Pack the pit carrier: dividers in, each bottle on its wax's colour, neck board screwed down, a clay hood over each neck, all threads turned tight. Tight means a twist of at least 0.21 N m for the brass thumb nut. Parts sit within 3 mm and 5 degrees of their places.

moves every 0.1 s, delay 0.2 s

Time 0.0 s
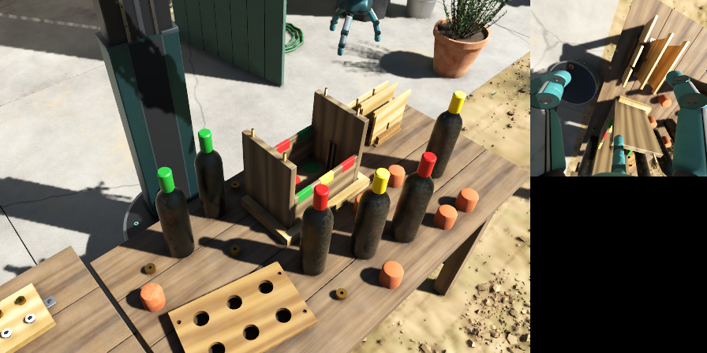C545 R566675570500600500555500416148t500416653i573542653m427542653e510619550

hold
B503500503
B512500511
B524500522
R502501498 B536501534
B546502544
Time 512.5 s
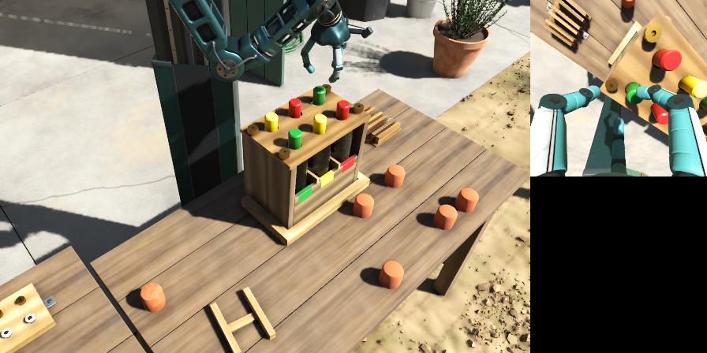C545 R540668514499600503430502428064t500459652i535520652m465520652e476651499

R465501455504517502500
R463502457503518502500
R463503460503519502500
R463504463502519502500
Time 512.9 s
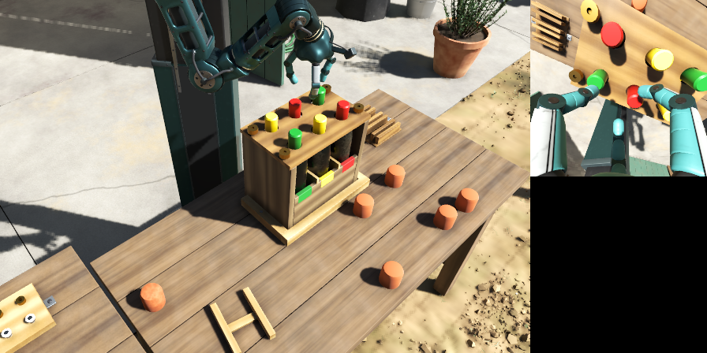C545 R526668496499599510415505448066t500458652i536521652m464521653e463655494

R463506465501519502500
R463508466500519502500
R464510466499520503500
R466512465498519503500
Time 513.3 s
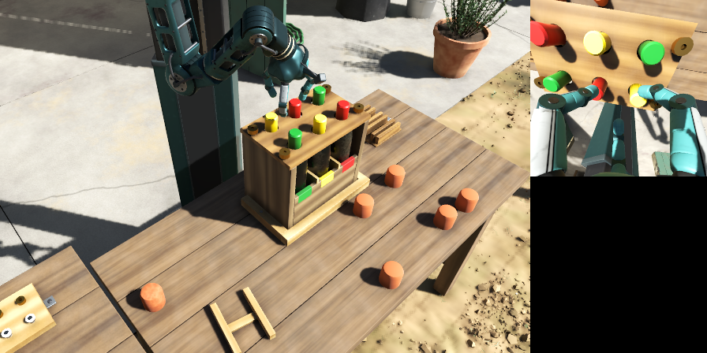C545 R510671481500599514404504474066t500458652i536521652m464521653e450657495

R468515464497519504500
R468518464497519505500
R468520463496519505500
R468523462496518505500
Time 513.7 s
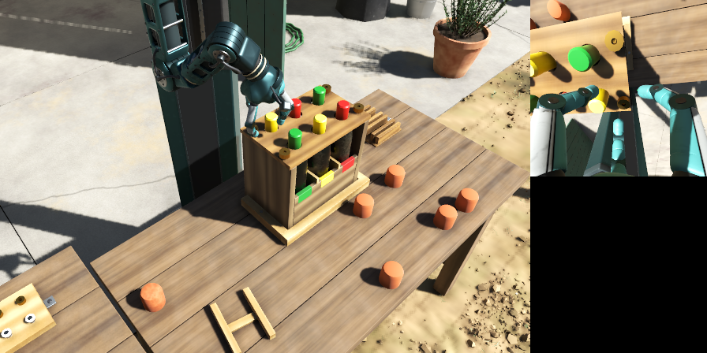C545 R496677467499599512400499502066t500458652i536521652m464521653e443657500

R469525462496518506500
R469527461496518506500
R469528461496518506500
R469529461497518505500
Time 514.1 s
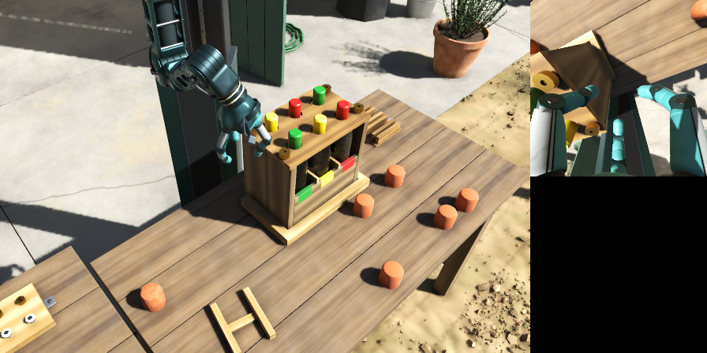C545 R482686451495600508404493528066t500458652i536521652m464521653e442657504

R470529461497518504500
R470530461497518504500
R470530461497518503500
R471529461497519502500
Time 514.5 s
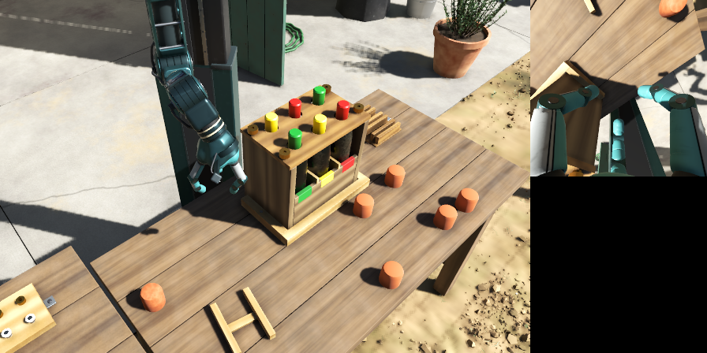C545 R469699435491599508416489553066t500458652i536521652m464521653e444657502

R471529462497519501500
R471528463497519501500
R470527463497519500500
R469526464496519499500
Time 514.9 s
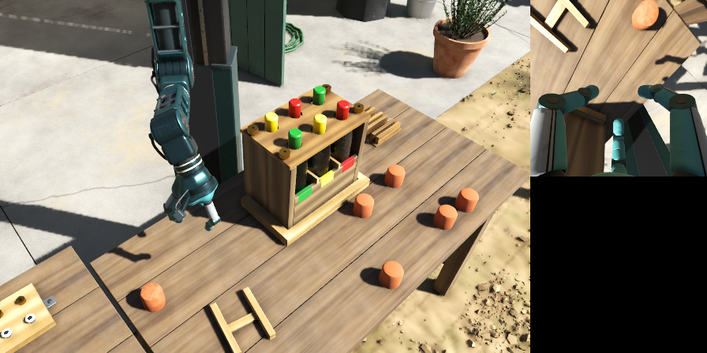C545 R457711420492599507434489574066t500458652i536521652m464521653e445657494

R469525466496519499500
R468524467496519499500
R468524469496518498500
R469524472496518498500
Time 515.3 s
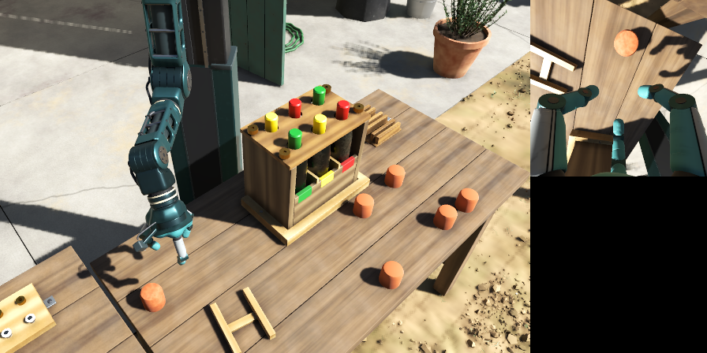C545 R444721405496600505457494590066t500458652i536521652m464521653e443656484

R472522475496516499500
R479519482497511499500
R487516490498507500500
R495509496
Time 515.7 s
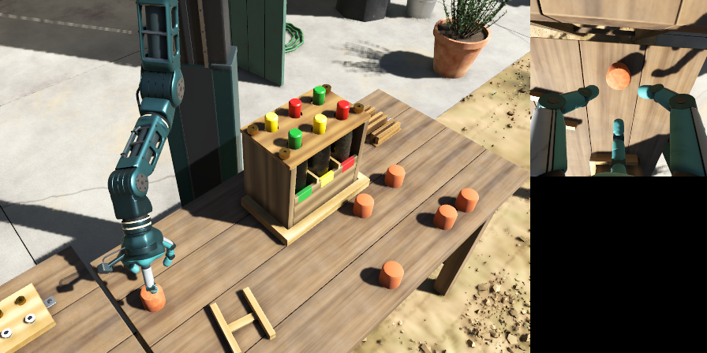C545 R432730395500600501478499598066t500458652i536521652m464521653e440653474

R499503499499501500500
hold
hold
R500509500
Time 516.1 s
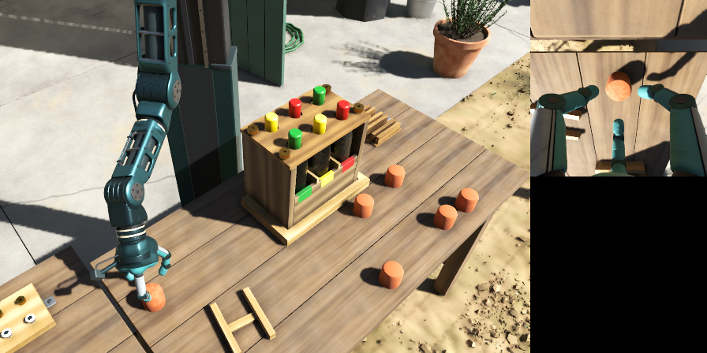C545 R431733394500600500481500598066t500458652i536521652m464521653e439653473

R500519499
R501526499
R501527499t500502500i498499500m503498500
R500524500m503498499
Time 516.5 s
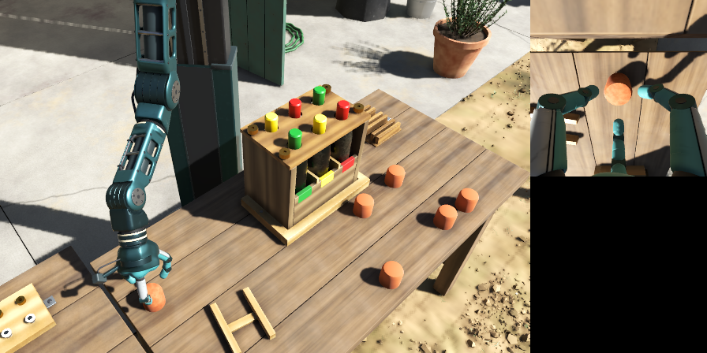C545 R431740394501600500481500598066t500458652i536521652m464521653e439652469

R500519500t500506499i493496499m508495498
R499511500t500501500i499500500m501499500
Rt500505499i495497499m506497499
Rt500499501i502501501m497502501
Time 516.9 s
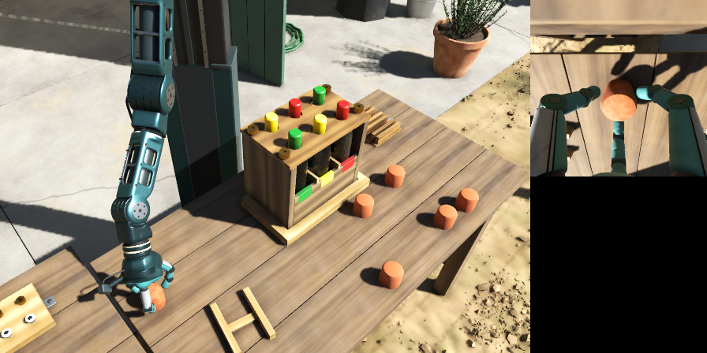C545 R431748394500600500481500598056t500462652i532518652m469518651e437648462

Rt500501501i499499501m501499501
Rt500503501i497498501m498501501
Rt500505500
Rt500506500i496497500
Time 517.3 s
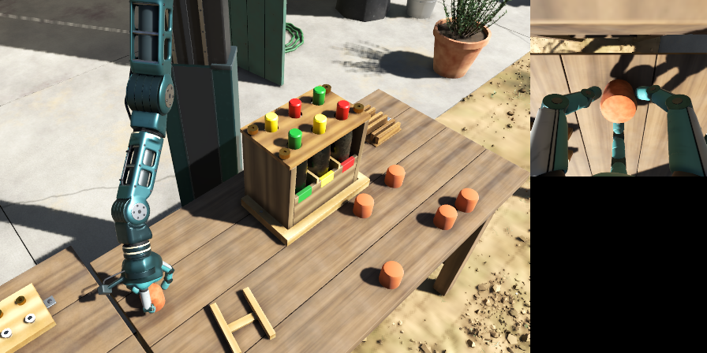C545 R431748394500600500481500598056t500463653i531518653m469518653e437648462

Rt500506500i499499500
Rt500503499i497498499m504498499
Rt500506498i491495497m509495498
Rt500509496i485492494m514492495
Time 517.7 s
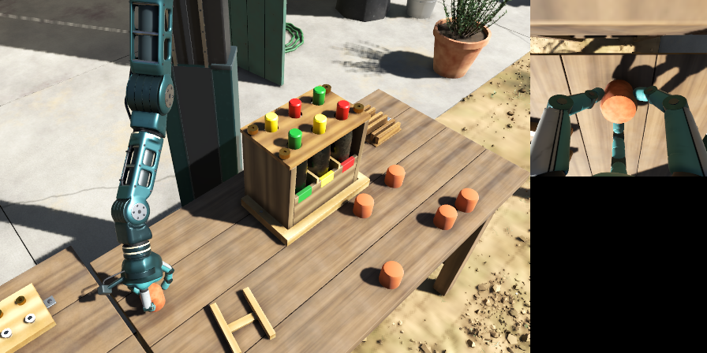C545 R431748394500600500481500598051t500468653i529517653m469518653e437648462

R500498500t500510496i484491494m514492495
R501491500
R500483500m512493496
R500475500
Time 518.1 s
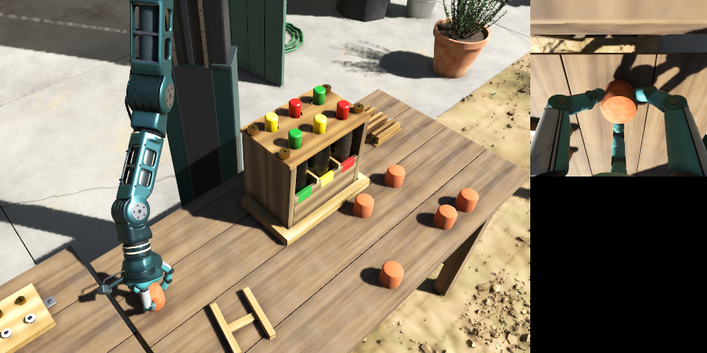C545 R431746394500600500481500598048t500469652i528516652m471517652e438649463

R500469500
R500472501
R500480501
R500490500
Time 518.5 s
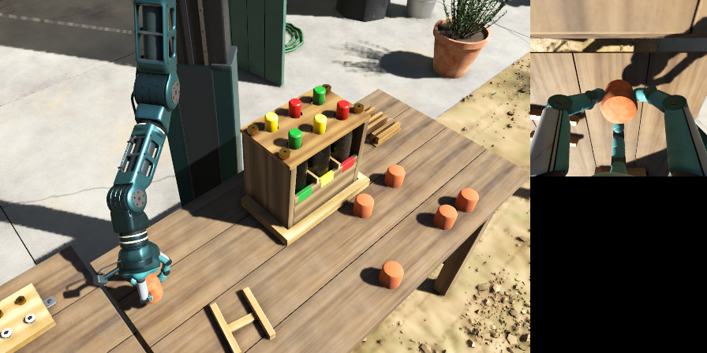C545 R431735394500600500481500598048t500469652i528516652m471517652e439653472

R500497499
hold
hold
R505492502501498500500
